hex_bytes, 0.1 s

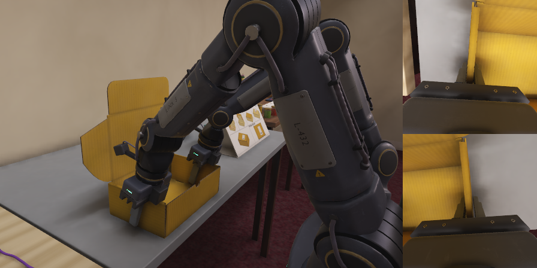R -1 367 780, -27 95 16, 51 1 86, 17. L -129 375 567, -26 95 15, 51 0 86, 13. Base. Camera 396, 1 28 96, 100 -5 0

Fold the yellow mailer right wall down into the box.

803806806800800800FE5800800800800800800E11800800800
